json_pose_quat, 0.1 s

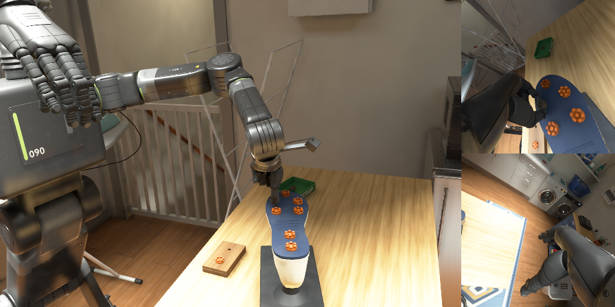R 441 -153 1359, 0 0 -100, 100 0 0, 96, tips 15 -12 123, 21 106 124, 4 106 125, -13 107 122, -28 104 102. L 457 326 1019, 1 0 -100, 55 -84 1, 7, tips 16 -32 124, 15 -63 125, 6 -45 63, -10 -43 56, -22 -41 51. Base. Camera 949 -421 1480, -60 72 -35, 78 62 -6
{"right": {"position": [0.441, -0.153, 1.359], "rotation": [0.001, 0.707, 0.707, 0.001], "gripper": 0.096, "thumb": [0.015, -0.012, 0.123], "index": [0.021, 0.106, 0.124], "middle": [0.004, 0.106, 0.125], "ring": [-0.013, 0.107, 0.122], "little": [-0.028, 0.104, 0.102]}, "left": {"position": [0.457, 0.326, 1.019], "rotation": [0.002, 0.958, 0.285, 0.003], "gripper": 0.007, "thumb": [0.016, -0.032, 0.124], "index": [0.015, -0.063, 0.125], "middle": [0.006, -0.045, 0.063], "ring": [-0.010, -0.043, 0.056], "little": [-0.022, -0.041, 0.051]}, "base": [0.000, 0.000, 0.000]}

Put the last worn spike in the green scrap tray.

{"right": {"rotation": [0.001, 0.707, 0.707, 0.000]}, "left": {"position": [0.457, 0.327, 1.020], "rotation": [-0.002, 0.938, 0.347, 0.001], "gripper": 0.000, "thumb": [0.017, -0.044, 0.120], "index": [0.017, -0.052, 0.122], "middle": [0.006, -0.045, 0.064], "ring": [-0.011, -0.043, 0.057], "little": [-0.021, -0.042, 0.052]}}
